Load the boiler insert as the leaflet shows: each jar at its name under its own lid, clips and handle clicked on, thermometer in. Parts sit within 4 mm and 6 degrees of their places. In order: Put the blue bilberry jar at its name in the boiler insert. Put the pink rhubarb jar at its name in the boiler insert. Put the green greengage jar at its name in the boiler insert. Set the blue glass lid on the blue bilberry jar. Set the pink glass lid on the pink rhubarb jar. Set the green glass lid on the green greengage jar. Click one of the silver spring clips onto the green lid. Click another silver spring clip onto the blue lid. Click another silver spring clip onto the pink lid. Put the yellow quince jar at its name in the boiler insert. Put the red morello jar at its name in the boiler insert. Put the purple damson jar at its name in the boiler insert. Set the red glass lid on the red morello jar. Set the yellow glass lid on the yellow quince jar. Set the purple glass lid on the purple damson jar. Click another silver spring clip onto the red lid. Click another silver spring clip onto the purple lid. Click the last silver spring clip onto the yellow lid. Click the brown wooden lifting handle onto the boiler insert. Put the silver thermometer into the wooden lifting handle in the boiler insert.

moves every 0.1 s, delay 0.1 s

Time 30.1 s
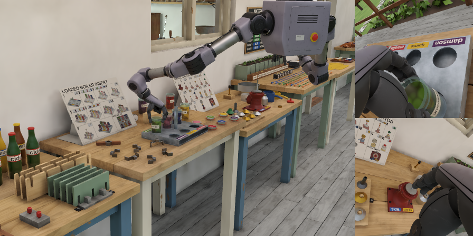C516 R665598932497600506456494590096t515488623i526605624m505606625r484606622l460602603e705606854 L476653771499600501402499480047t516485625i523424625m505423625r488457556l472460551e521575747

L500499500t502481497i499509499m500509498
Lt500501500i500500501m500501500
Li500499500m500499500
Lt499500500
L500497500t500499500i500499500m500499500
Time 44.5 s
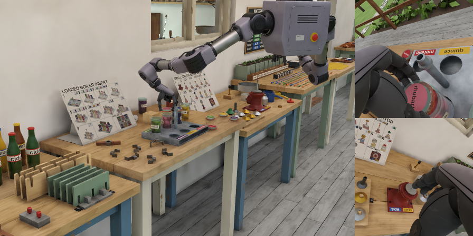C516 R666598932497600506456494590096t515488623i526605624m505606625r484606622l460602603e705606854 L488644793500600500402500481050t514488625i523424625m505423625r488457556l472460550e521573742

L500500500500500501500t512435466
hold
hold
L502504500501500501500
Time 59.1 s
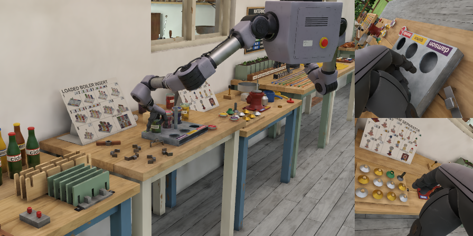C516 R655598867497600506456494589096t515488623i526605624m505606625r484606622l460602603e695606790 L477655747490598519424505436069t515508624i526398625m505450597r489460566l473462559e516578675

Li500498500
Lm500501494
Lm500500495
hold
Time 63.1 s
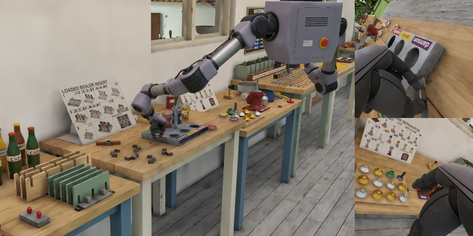C516 R655598867497600506456494589096t515488623i526605624m505606625r484606622l460602603e695606790 L477662741488597523423505436004t514467624i522440625m505456566r488459558l473461553e519581673

L511457521500494500500
L515465528500490500500t503489497m500499498r500499498l500499498
L513472531501488499500
L507477530501486499500
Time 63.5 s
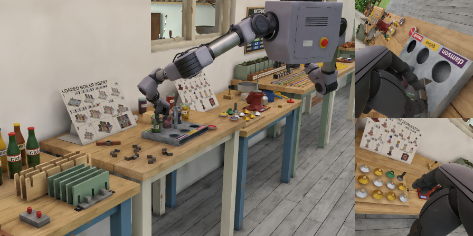C516 R655598867497600506456494589096t515488623i526605624m505606625r484606622l460602603e695606790 L482645750485597521430505428004t514467624i522440625m505456564r488458556l472460551e512565666

L500478531501485500500
L493478531501484500500
L485479532501483500500
L480485531500483501500
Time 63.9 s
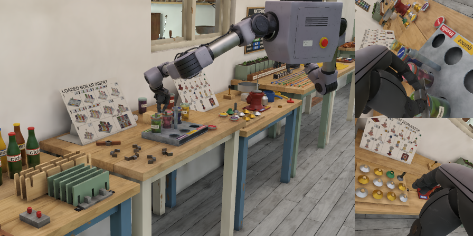C516 R655598867497600506456494589096t515488623i526605624m505606625r484606622l460602603e695606790 L481635764481597517449506414004t514467624i522440625m505456563r488458556l472460551e512566667

L484501522500486501500
L491512513500490500500
L497510505500495500500
L499504501
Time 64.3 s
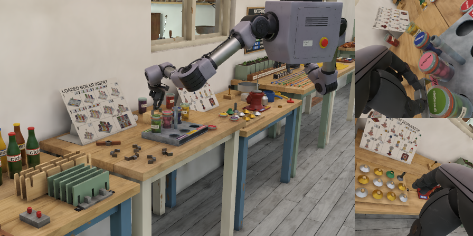C516 R655598867497600506456494589096t515488623i526605624m505606625r484606622l460602603e694606790 L475635772479597514465506406004t514467624i522440625m505456563r488458556l472460551e517580675

hold
hold
L500504499502498501500
L500509499503496501500
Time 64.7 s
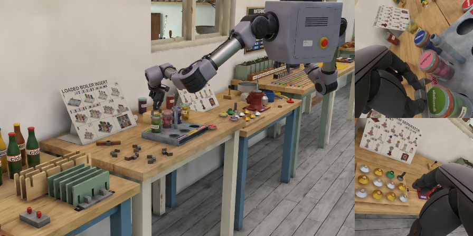C516 R655598867497600506456494589096t515488623i526605624m505606625r484606622l460602603e695606790 L475636772478597514466506406004t514467624i522440625m505456563r488458556l472460551e518581676

L500514499502497500500
L500516501
L500517500
L502516498499500500500
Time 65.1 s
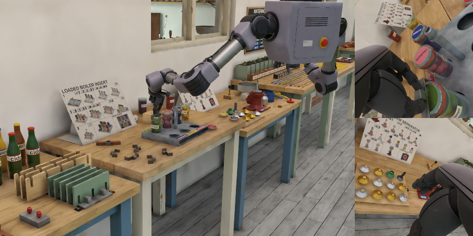C516 R655598867497600506456494589096t515488623i526605624m505606625r484606622l460602603e695606790 L475642772477596516469508405004t514467624i522440625m505456563r488458556l472460551e521584676

L502515497
L503519496499500499500
L504521495498500498500
L504522495
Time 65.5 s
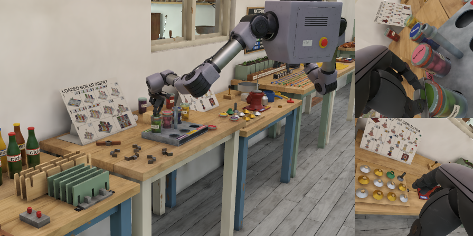C516 R654599867497600506456493589096t515488623i526605624m505606625r484606622l460602603e695606789 L475643772477596515469508405004t514467623i522440625m505456563r488458556l472460551e522586677

L503517496499500499500
L502510497500500499500
L501502498501500500500
L500494500
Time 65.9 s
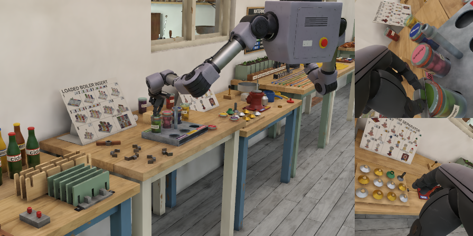C516 R654599867497600506456494589096t515488623i526605624m505606625r484606622l460602603e695606789 L475643772477596515469508405004t514467624i522440625m505456563r488458556l472460551e522586677

L500493501
L499494501t501490497r500499500
hold
hold
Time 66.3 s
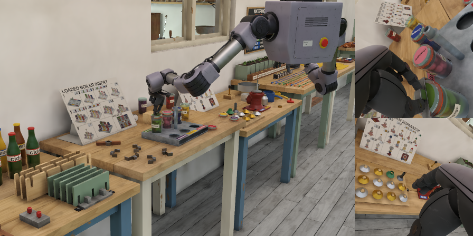C516 R655598867497600506456494589096t515488623i526605624m505606625r484606622l460602603e695606790 L475642772477596515469508405004t514467624i522439625m505456563r488457556l472460551e521585676

hold
hold
L500499500501498500500
L501500500502497500500
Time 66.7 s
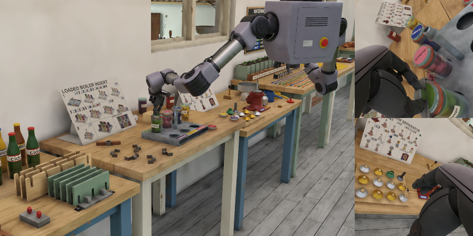C516 R655598867497600506456494589096t515488623i526605624m505606625r484606622l460602603e695606790 L475642772477596516471509405004t514467624i522440625m505456563r488457556l472460551e521585676

L502503500
L501504500
L500503500
hold
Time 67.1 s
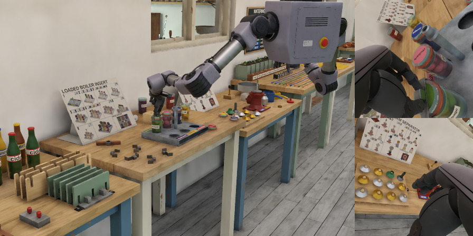C516 R655598867497600506456494589096t515488623i526605624m505606625r484606622l460602603e695606790 L475643772477596517472510405004t514467624i522440625m505456563r488457556l472460551e522586675

L500500499
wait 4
L499500499
hold
hold
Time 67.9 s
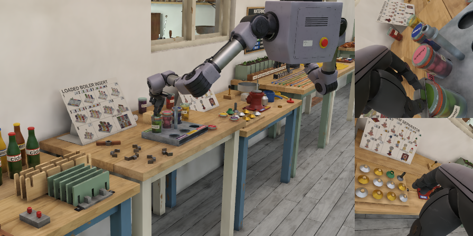C516 R655598867497600506456494589096t515488623i526605624m505606625r484606622l460602603e695606790 L475643772477596517472510405004t514467624i522440625m505456563r488457556l472460551e522585675

hold
Lt501495499i499506499
L500499499t500501500i500501500
Li500499500
L500498500
L500493501t500501500i500499500
